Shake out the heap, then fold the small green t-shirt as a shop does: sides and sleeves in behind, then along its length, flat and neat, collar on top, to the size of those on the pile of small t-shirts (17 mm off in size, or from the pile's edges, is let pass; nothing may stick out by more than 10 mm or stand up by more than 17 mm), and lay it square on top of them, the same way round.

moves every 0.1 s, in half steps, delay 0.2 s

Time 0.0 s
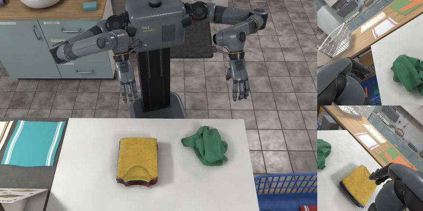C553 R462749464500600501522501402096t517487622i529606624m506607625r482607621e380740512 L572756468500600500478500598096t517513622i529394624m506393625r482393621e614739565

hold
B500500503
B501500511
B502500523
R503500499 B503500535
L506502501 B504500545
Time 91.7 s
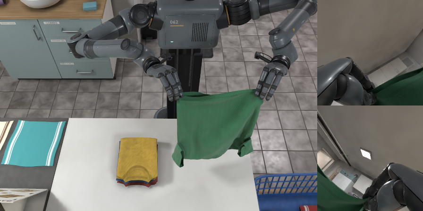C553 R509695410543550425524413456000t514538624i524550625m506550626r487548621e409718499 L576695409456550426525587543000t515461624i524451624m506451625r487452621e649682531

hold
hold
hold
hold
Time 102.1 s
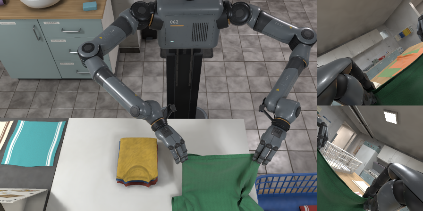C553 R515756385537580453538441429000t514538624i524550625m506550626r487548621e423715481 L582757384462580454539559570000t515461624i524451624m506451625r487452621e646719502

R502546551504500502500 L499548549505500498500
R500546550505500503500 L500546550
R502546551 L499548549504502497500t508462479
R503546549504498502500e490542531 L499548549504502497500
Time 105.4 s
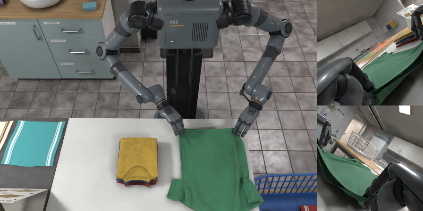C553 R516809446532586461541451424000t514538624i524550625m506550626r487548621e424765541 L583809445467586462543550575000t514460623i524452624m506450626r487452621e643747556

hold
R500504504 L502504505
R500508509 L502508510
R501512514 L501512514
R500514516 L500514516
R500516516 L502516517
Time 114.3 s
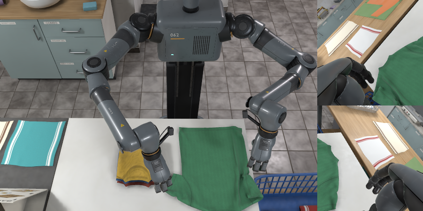C553 R495762368492598519540521411047t517515623i526578625m506578625r485579621e434706450 L582764388506598520526479594047t517485623i526421624m506421624r485422621e639728474

R500518500e500518500 L500518500e500518500
R500534500e500534500 L500534500e500534500
R501540498e500540500 L500540500e500542500
R501532498e500534500 L501532498e500536500
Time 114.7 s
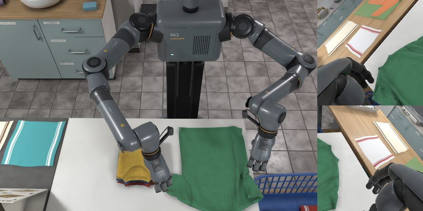C553 R494763368492598519540521411047t517515623i526578625m506578625r485579621e434707450 L582766389506598520526479594047t517485623i526421624m506421624r485422621e639729474

R500518500e500522500 L500520500e500522500
R499504502
hold
hold
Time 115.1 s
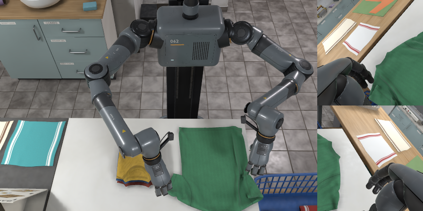C553 R495770368492598519540521411047t517515623i526578625m506578625r485579621e434715450 L582773388506598520526479594047t517485623i526421624m506421624r485422621e639736474

hold
hold
L501502498500504500500t500495500i500505500m500505500r500505500
L499504497499508497500
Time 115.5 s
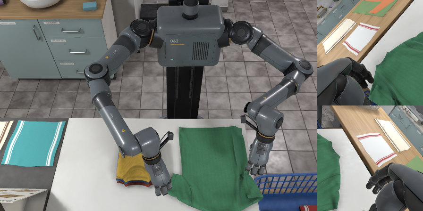C553 R494770368492598519540521411047t517515623i526578625m506578625r485579621e434715450 L582773389506598520526479594047t517485623i526421624m506421624r485422621e639736474

L499508497500510496500m500505500
L500510496500512496500t500496500i500504500m500504500r500503500
L499512493500516496500t500493499i500504500m500502500
L499512493500518496500t500499500i500501500
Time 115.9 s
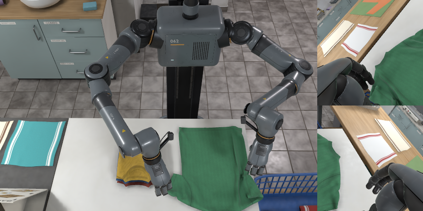C553 R495770368492598519540521411047t517515623i526578625m506578625r485579621e434715450 L582774388508598520530479593039t517481623i526426624m506426624r485426621e639737473

L502514492500520496500t500494499i500503500m500502500
L502516492499522493500t500502500i500499500m500501500
L500518491499524493500
L499518488499526493500t500503501i500499500m500499500
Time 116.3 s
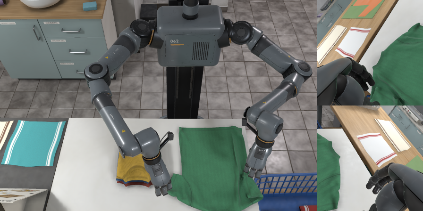C553 R495770368492598519540521411047t517515623i526578625m506578625r485579621e434715450 L583777386514597518542477588032t517477623i526429624m506428624r485428621e637737472

L499518488499526493500
L500520491500524491500
L500520491499524493500
L500518491501526494500
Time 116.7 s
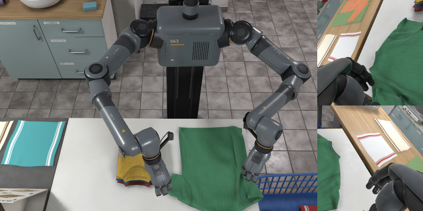C553 R495770368492598519540521411047t517515623i526578625m506578625r485579621e434715450 L583781384523596514557475578034t517478623i526428624m506428624r485428621e636737469

L503518490501526494500
L501518489499526493500
L500520491499526493500
L500518491499524493500
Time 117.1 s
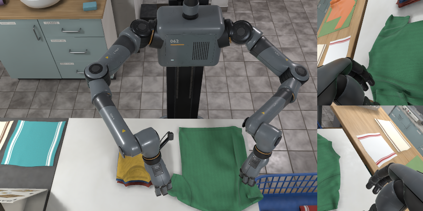C553 R495770368492598519540521411047t517515623i526578625m506578625r485579621e434715450 L584785381531595510569471566034t517478624i526428624m506428624r485428621e633738467

L500518491499524493500
L500518491500526491500
L500520491500526491500
L503518490499524493500
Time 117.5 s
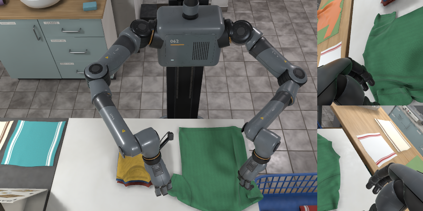C553 R495770368492598519540521411047t517515623i526578625m506578625r485579621e434715450 L584789379537593503579467552034t517478624i526428624m506428624r485428621e631738465

L502518492499524493500
L500518491499526493500
L500518491499524493500
L502518492501522494500
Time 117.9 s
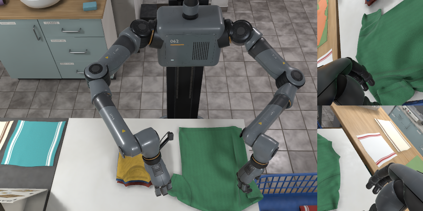C553 R495770368492598519540521411047t517515623i526578625m506578625r485579621e434715450 L584793377543590495585462536034t517478624i526428624m506428624r485428621e628739463

L502516492501522494500
L501512494498520495500
L500512496500516496500
L500510496500514496500
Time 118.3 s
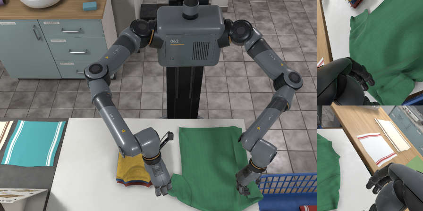C553 R495770368492598519540521411047t517515623i526578625m506578625r485579621e434715450 L585797374545588487588457520034t517478624i526428624m506428624r485428621e626739460

L500508496499512497500
L502506496499508497500
hold
L500500500500502500500
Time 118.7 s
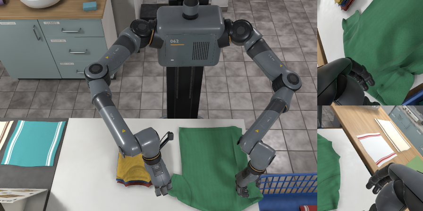C553 R495770368492598519540521411047t517515623i526578625m506578625r485579621e434715450 L585800373546587482589455510034t517478624i526428624m506428624r485428621e624740459

hold
hold
hold
R504500502501500498500
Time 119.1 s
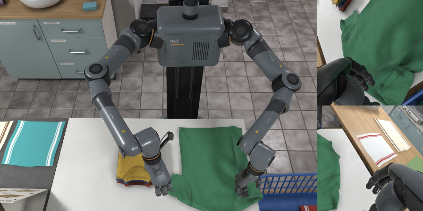C553 R495770368492598519540521411047t517515623i526578625m506578625r485579621e434715450 L585800373546586481589454508034t517478624i526428624m506428624r485428621e624740459

R513500505502504492500
R524498510503508486500
R535494514505510478500e493502505
R545490517508514468500e489500508
R553488524512520461500e485504510
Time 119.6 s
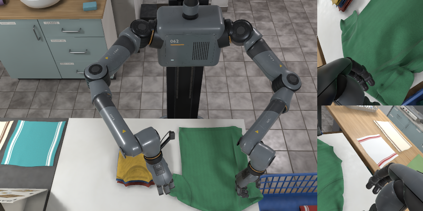C553 R499770370500598521538519410047t517515623i526578625m506578625r485579621e434716450 L585800373546586481589454508034t517478624i526428624m506428624r485428621e624740459

R560480527516524454500e485510510 Le503494499
R568472529520528445500e482508513
R568464529527534440500e481512515
R565454528537540436500e480516516
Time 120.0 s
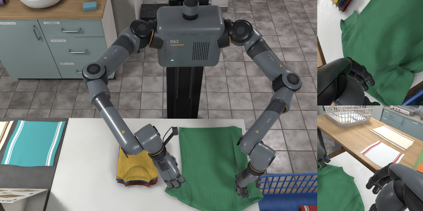C553 R512766375534590528529518406047t517515623i526578625m506578625r485579621e431716452 L585800373546586481589454508034t517478624i526428624m506428624r485428621e624739459

R560444523544544430500e480514516
R549438515552550428500e480514516
R535436507560554425500e479516518
R521436495569556421500e478516520
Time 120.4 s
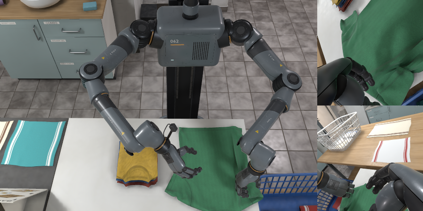C553 R528754381580552530512536407047t517515623i526578625m506578625r485579621e427719455 L585800373546586481589454509034t517478624i526428624m506428624r485428621e624739459

R504442484579560420500e477514522
R487456473589564418500e481516519
R471476464598566418500e479512523
R458506464603566421500
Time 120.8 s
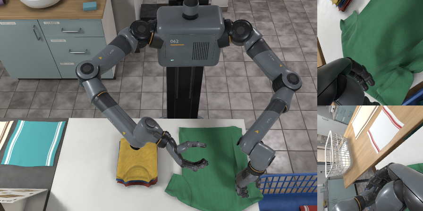C553 R532738378599488499509576436047t517515623i526578625m506578625r485579621e422721459 L585800373546586481589454508034t517478624i526428624m506428624r485428621e624739459

R448540470608566424500
R441570482611568428500
R441600505614568434500
R446622530616568439500e484510521
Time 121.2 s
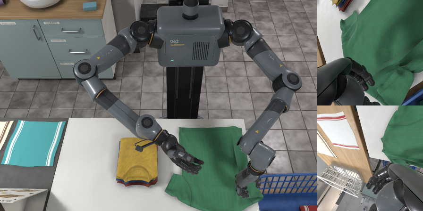C553 R521741368564465432543590495047t517515623i526578625m506578625r485579621e418724464 L585800373546586481589454509034t517478624i526428624m506428624r485428621e624739459

R456630558615570446500
R477620585611568453500
R499594599603564460500
R519568605592558467500
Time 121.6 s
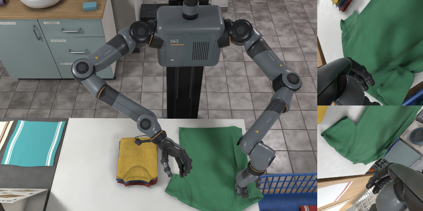C553 R508770375514525404584549525047t517515623i526578625m506578625r485579621e415727468 L585800373546586481589454508034t517478624i526428624m506428624r485428621e624739459

R532542606581552475500
R537520601571546481500
R535506596562542485500
R533500590555536491500
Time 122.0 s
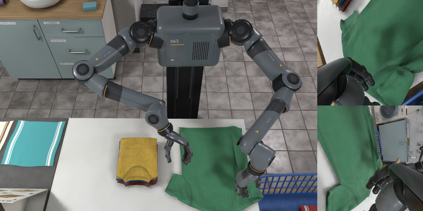C553 R512785399492580440599515507047t517515623i526578625m506578625r485579621e415730469 L585800373546586481589454508034t517478624i526428624m506428624r485428621e624739459

R528496583549532497500e511510488
R521492575541528499500e512514490
R517490566536524501500e508512493
R511492556529518502500e507506495
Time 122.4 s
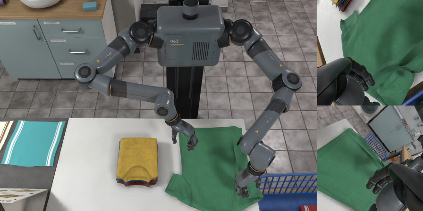C553 R518786420486597479598511485047t517515623i526578625m506578625r485579621e418732466 L585800373546586481589454508034t517478624i526428624m506428624r485428621e624739459

R508492545521514502500e507504495
R507494533517512502500e505504496
R505496521511508501500e504504497
R502498510
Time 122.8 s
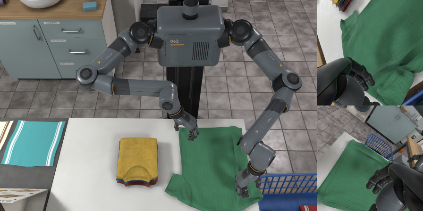C553 R520785433484599501595516475047t517515623i526578625m506578625r485579621e419734465 L585800373546586481589454509034t517478624i526428624m506428624r485428621e624739459

R499500502502500501500
hold
hold
hold
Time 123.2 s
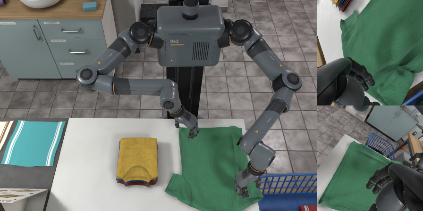C553 R521784435483598505595517473047t517515623i526578625m506578625r485579621e420734465 L585800373546586481589454509034t517478624i526428624m506428624r485428621e624739459

R513500505500498500500t500502500i500498500m500499500r500497500
R528502508499496502500t500512499i499493499m500496499
R540506510500496504500t500503500i500498500m500498500
R550508513500494504500t501513498i499493499m500495499
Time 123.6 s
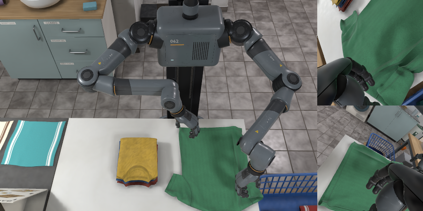C553 R523784435483598505595518474045t517516623i526577625m506578625r485578621e421734464 L585800373547586481589454508034t517478624i526428624m506428624r485428621e624739459

R560508514500494504500t500496500i500502500m500500501
R568508516500492504500t500495501m500501500
R574510519500492504500m500502500
R573510521500492504500
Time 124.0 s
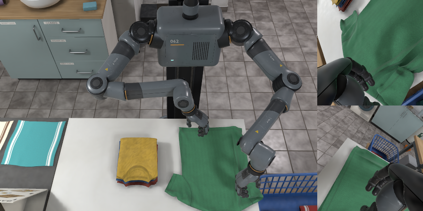C553 R534786438479598504595521478034t517524623i526573624m506575625r485576621e430738457 L585800373547586481589454509034t517478624i526428624m506428624r485428621e624739459

R574510519500492504500
R574510519500492504500
R573510521502492505500
R571508520500490504500
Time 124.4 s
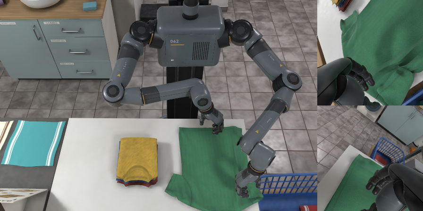C553 R550788442475597503595525485042t517518624i526575624m506576624r485576621e447741449 L585800373547586481589454509034t517478624i526428624m506428624r485428621e624739459

R572510518500490504500
R574510519500492504500
R574510519500492504500
R571510520501492503500
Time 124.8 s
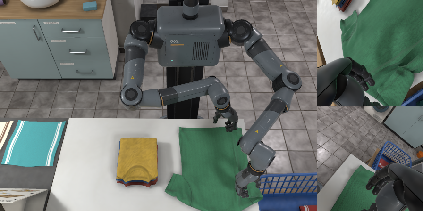C553 R566791446470595502595530491042t517518624i526575624m506576624r485576621e465742445 L585800373547586481589454509034t517478624i526428624m506428624r485428621e624739459

R563508518501494503500e569490503
R553506515499494502500
R540504510499494502500
R529504509
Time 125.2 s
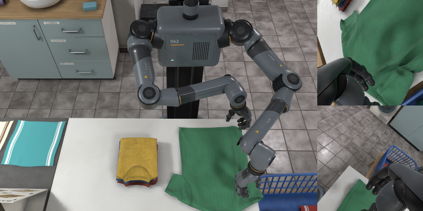C553 R581793450467594501594534497042t517518624i526575624m506576624r485576621e482740445 L585800373546586481589454509034t517478624i526428624m506428624r485428621e624739459

R516502504
hold
R500500500500500500500
hold
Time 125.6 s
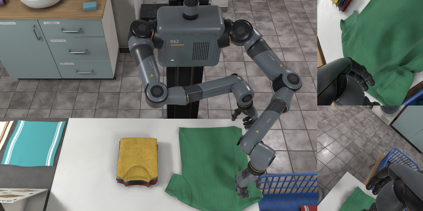C553 R586793452466594500594534499042t517518624i526575624m506576624r485576621e490740446 L585800373546586481589454509034t517478624i526428624m506428624r485428621e624739459

hold
L501514503
L501528503
L501538503
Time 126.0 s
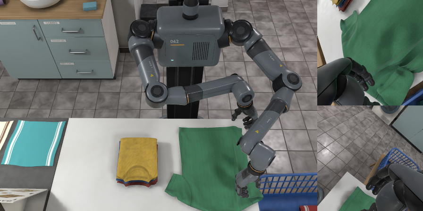C553 R586794452466594500594534499042t517518624i526575624m506576624r485576621e490740446 L585800373546586481589454509034t517478624i526428624m506428624r485428621e624739459

L501540503
L502538505
L501530503
L501518503
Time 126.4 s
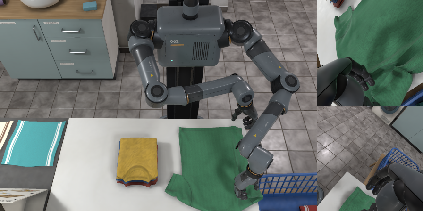C553 R586794452466594500594534499042t517518624i526575624m506576624r485576621e490740446 L585809374546587481589454509034t517478624i526428624m506428624r485428621e624742460

hold
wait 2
Lt500494500i500504500m500505500r500504500
hold
L500500500i500504500r500504500
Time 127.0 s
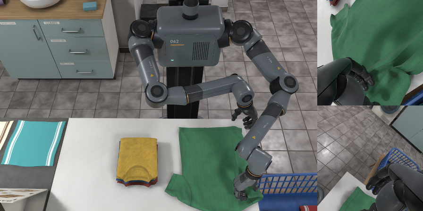C553 R586794452466594500594534499042t517518624i526575624m506576624r485576621e490740446 L585812374546586481589454508034t517478624i526428624m506428624r485428621e623744460

Lt500496500i500504500m500505500r500504500
L500500500t500496500i500504500m500505500r500504500
Lt500496500i500504500m500505500r500504500
Lt500496500i500504500m500505500r500504500
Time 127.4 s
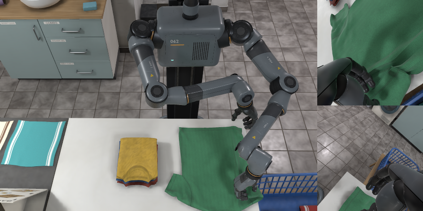C553 R586794452466594500594534499042t517518624i526575624m506576624r485576621e490740446 L585812374546586481589454509023t517472624i525433624m506434624r486433621e623744460

Lt500496500i500504500m500505500r500504500
Lt500495500i500504500m500505500r500504500
Lt500495500i500504500m500505500r500504500
Lt500495500i500504500m500505500r500504500
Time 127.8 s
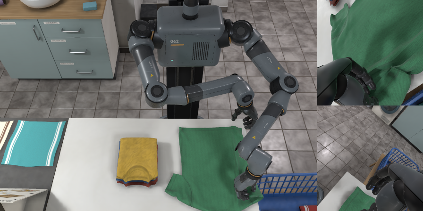C553 R586794452466594500594534499042t517518624i526575624m506576624r485576621e490740446 L585812374546586481589454508012t517467624i525438624m506440625r486438621e623744460

Lt500495500i500504500m500505500r500504500
Lt500495500i500505500m500505500r500504500
Lt500495500i500505500m500505500r500504500
Lt500495500i500505500m500505500r500505500
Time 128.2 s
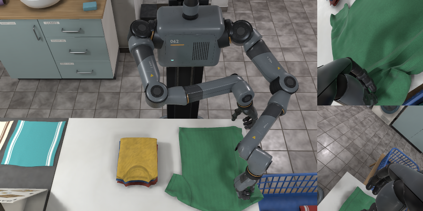C553 R586794452466594500594534499042t517518624i526575624m506576624r485576621e490740446 L585812374546586481589454508001t517462624i524443625m506446625r486442621e623744460

Lt500494500i500505500r500505500
Li499506499r500505500
Lt501490497i500506498m500504498r500505500
Lt503475490i499514494m500509496
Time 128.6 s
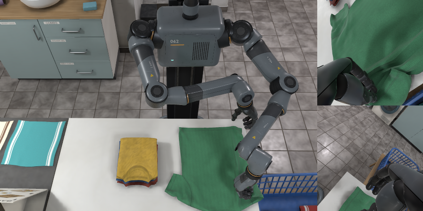C553 R586794452466594500594534499042t517518624i526575624m506576624r485576621e490740446 L585812374546586481589454508000t517459625i524447625m506450626r487448621e623744460

Lt506462481i498521490m500513493
L500500500t507459477i498524488m500514492
L502500501
L503502499t507462478
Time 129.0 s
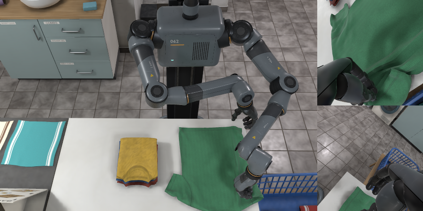C553 R586794452466594500594534499042t517518624i526575624m506576624r485576621e490740446 L585812374546586481589454508000t516456624i524448625m506451626r487452621e623744460

L504502500t507463479
L503502499
L503502499
L502502501
